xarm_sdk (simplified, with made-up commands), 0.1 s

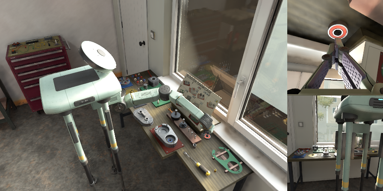R 776 -412 62, 45 21 -87, -42 91 0, 0. Base. Camera -80 -1151 1209, 33 73 -60, 90 -44 -4
arm.set_servo_cartesian([775.6, -411.7, 61.7, -179.9, 29.9, -154.9])
arm.set_gripper_position(0)
base.move(0.0, 0.0, 0.0)

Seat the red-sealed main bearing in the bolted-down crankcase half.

arm.set_servo_cartesian([784.2, -408.8, 43.4, -179.9, 29.9, -154.9])
base.move(0.0, 0.1, 0.0)
